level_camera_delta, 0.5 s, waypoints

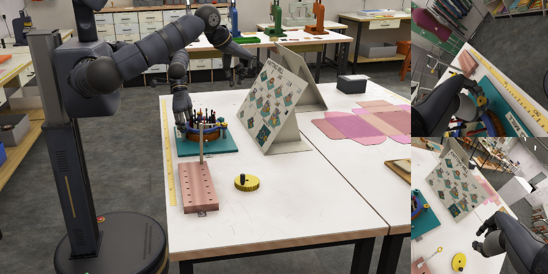R 83 311 1088, 0 100 0, 86 0 52, 4, tips 15 33 125, 16 61 125, 6 43 74, -10 40 66, -21 39 59. L -107 552 1320, 17 99 1, 1 -1 100, 17, tips 15 -31 124, 24 -64 125, 6 -63 125, -10 -40 59, -21 -39 53. Base. Camera 629, -1 41 91, 100 3 0

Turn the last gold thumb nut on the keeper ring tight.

R500500500500500500501t500499500i499500500m500500500r500501499l500500499 L500500500499560500485t501478492i498512496m499510496r500498497l500499499 B500500500
